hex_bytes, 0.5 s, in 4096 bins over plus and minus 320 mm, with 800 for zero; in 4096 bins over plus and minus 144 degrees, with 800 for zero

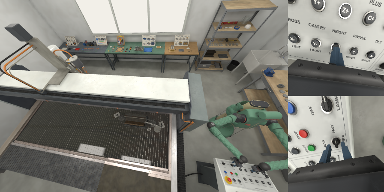R 1119 1779 -164, -4 94 -34, 13 34 93, 32. L 1335 1782 -239, -5 94 -34, -99 0 14, 0. Base. Camera 1934, -8 86 50, 100 9 0

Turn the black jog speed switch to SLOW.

80080087F7FB807805B5A800800800800800800FFA800800800
